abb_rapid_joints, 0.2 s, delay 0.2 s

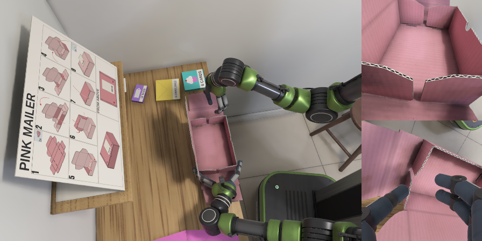R joints 8 13 101 -12 -87 -139, 571 -277 960, -2 24 -97, -67 72 20, 33, tips 0 -26 145, 12 25 146, -12 25 146. L joints -7 23 44 69 -102 -14, 544 -57 864, 24 -91 -34, -96 -27 2, 126, tips 0 92 134, 12 -92 135, -12 -91 136. Torso joints 699. Base. Camera 603 267 1966, 9 -42 -90, -99 -10 -5
T_ROB_R: MoveAbsJ [7.7,13.3,101.2,-12.5,-87.4,-139.3], vmax, fine, tool0;
T_ROB_R: g_MoveTo 33.5;
T_ROB_R: Set_thumb [0.0,-25.5,145.2];
T_ROB_R: Set_index [11.5,25.0,146.2];
T_ROB_R: Set_middle [-11.5,25.1,146.4];
T_ROB_L: MoveAbsJ [-6.7,22.6,44.2,68.6,-101.9,-13.7], vmax, fine, tool0;
T_ROB_L: g_MoveTo 126.1;
T_ROB_L: Set_thumb [0.0,92.2,134.0];
T_ROB_L: Set_index [11.5,-92.3,134.8];
T_ROB_L: Set_middle [-11.5,-90.7,135.8];
Set_torso [698.5];
Set_base [0.0,0.0,0.0];

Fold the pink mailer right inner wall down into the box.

T_ROB_R: MoveAbsJ [14.1,16.7,96.8,-7.8,-88.7,-139.0], vmax, fine, tool0;
T_ROB_R: g_MoveTo 30.1;
T_ROB_R: Set_thumb [0.0,-24.5,145.2];
T_ROB_R: Set_index [11.5,23.0,146.8];
T_ROB_R: Set_middle [-11.5,23.0,146.8];
T_ROB_L: MoveAbsJ [-6.7,22.7,44.1,68.6,-101.9,-13.8], vmax, fine, tool0;
T_ROB_L: Set_thumb [0.0,91.8,135.0];
T_ROB_L: Set_index [11.5,-90.9,136.2];
T_ROB_L: Set_middle [-11.5,-90.6,135.9];
